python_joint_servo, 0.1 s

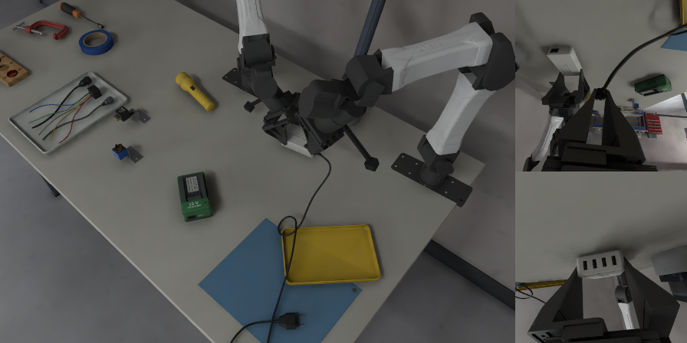R joints 48 -21 151 18 57 -40, 173 -72 823, -11 69 -72, -99 -14 1, 66. L joints 38 -5 104 60 63 -55, 276 72 954, -3 -56 -83, 99 -13 5, 17. Camera 847 389 1713, -46 -40 -79, -63 78 -3
right.servo_j([0.838, -0.363, 2.640, 0.310, 0.999, -0.698])
right.gripper.move(0.066)
left.servo_j([0.670, -0.096, 1.822, 1.042, 1.101, -0.957])
left.gripper.move(0.017)

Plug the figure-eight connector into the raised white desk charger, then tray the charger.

right.servo_j([0.819, -0.395, 2.561, 0.462, 0.999, -0.705])
right.gripper.move(0.056)
left.gripper.move(0.007)
